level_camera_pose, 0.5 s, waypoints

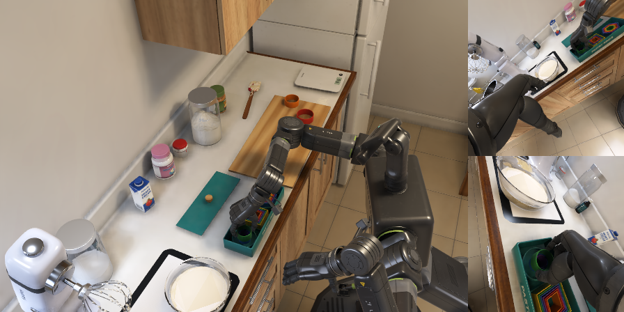R -47 1276 975, 0 100 0, -94 0 -34, 30, tips 15 15 124, 15 75 125, 7 45 63, -10 43 56, -22 42 51. L 132 1048 639, 0 100 0, 90 0 -43, 96, tips 15 12 123, 21 -106 124, 4 -106 125, -13 -107 122, -28 -104 102. Base. Camera 1331, -4 69 73, 100 6 0
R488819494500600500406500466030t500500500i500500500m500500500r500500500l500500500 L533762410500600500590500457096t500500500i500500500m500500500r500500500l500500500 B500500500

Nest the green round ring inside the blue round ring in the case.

R488822494500600500406500466015t501516498i501486498
